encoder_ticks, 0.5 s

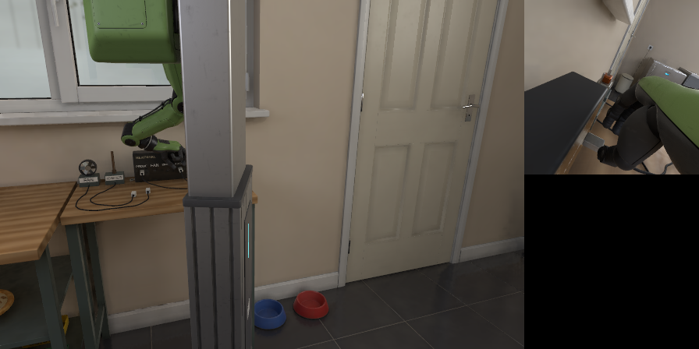R joints -8 40 67 -105 147, 172 -595 834, -22 -35 -91, -86 -38 35, 25, tips 15 27 124, 24 67 125, 6 67 126, -10 42 59. Torso joints 832. Base. Camera -244 736 1195, 6 -96 -28, -100 -6 1
1961,2500,2808,857,3717,25,15,27,124,24,67,125,6,67,126,-10,42,59,832,0,0,2048

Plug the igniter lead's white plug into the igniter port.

1911,2436,3047,763,3843,25,15,27,124,24,67,126,6,67,126,-10,40,66,832,0,0,2048
